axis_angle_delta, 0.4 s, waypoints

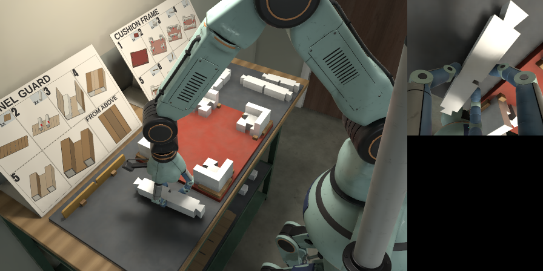R 364 245 51, 0 0 -100, 11 -99 0, 45, tips 0 -33 147, 25 16 146, -25 16 146. Base. Camera -5 645 782, 39 -60 -70, -85 -53 -1

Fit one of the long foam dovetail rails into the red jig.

position: -1.1 -5.2 7.7; rotation: 0.01 -0.01 1.00 18.3; gripper: 3.0; thumb: 0.0 0.5 -0.2; index: -0.4 -0.4 -0.1; middle: 0.0 -0.2 -0.1
base: 0.0 0.0 0.0
